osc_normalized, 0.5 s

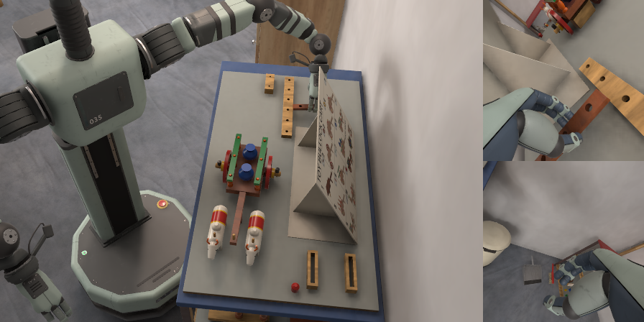R 469 -331 185, 8 0 -100, 99 9 8, 24, tips 13 21 105, 20 57 105, 6 58 105, -8 34 55. L 287 621 59, 0 1 -100, -77 64 1, 17, tips 13 -23 104, 20 -52 105, 5 -52 105, -8 -35 50. Base. Camera 996 -286 1171, -47 41 -78, 63 77 2

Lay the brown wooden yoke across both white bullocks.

[0.001, -0.002, -0.001, 0.000, 0.000, 0.000, 0.40, 0.000, 0.000, 0.000, 0.000, 0.000, 0.000, 0.000, 0.000, 0.000, 0.000, 0.000, 0.000, 0.014, -0.651, 0.355, 0.001, 0.005, -0.096, 0.95, 0.000, 0.000, 0.000, 0.000, 0.000, 0.000, 0.007, -0.004, 0.007, 0.000, 0.000, 0.000, 0.000, 0.000, 0.000]
